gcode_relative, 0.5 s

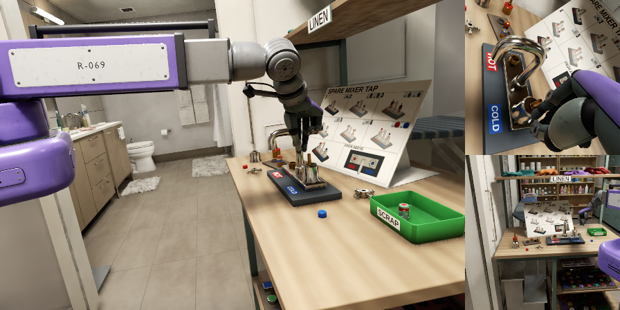R 635 -147 150, 0 0 -100, 88 48 0, 0, tips 15 41 122, 23 57 122, 6 53 123, -8 32 78, -18 32 70. Base. Camera 180 -666 304, 45 87 -22, 87 -48 -13

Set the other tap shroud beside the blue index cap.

G91 G1 X44.4 Y23.2 Z-8.3 A-0.3 B-0.2 C-4.3 S38.2
M100 (thumb) 0.0 -19.9 -0.3
M100 (index) 0.0 17.5 1.0
M100 (middle) 0.0 19.5 -0.3
